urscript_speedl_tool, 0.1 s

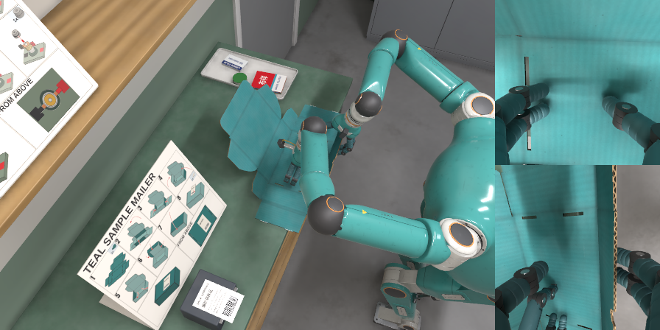R 228 1130 866, -34 93 15, 84 37 -39, 65, tips 0 -40 145, 12 42 147, -12 43 147. L 110 1179 788, -18 98 5, 39 2 92, 55, tips 0 35 145, 12 -37 146, -12 -37 145. Base. Camera 1199, -3 82 57, 100 4 0

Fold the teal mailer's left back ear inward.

speedl(in_tool([-0.004, -0.132, 0.050, -0.08, 0.04, -0.02]), a=5) # right
rq_move(154) # right
set_thumb([0.000, 0.000, 0.000]) # right
set_index([0.000, 0.000, 0.000]) # right
set_middle([0.000, -0.015, -0.005]) # right
speedl(in_tool([0.000, 0.000, 0.000, 0.00, 0.00, 0.00]), a=5) # left
rq_move(135) # left
set_thumb([0.000, 0.000, 0.000]) # left
set_index([0.000, 0.000, 0.000]) # left
set_middle([0.000, 0.000, 0.000]) # left
set_base([0.000, 0.000, 0.00])
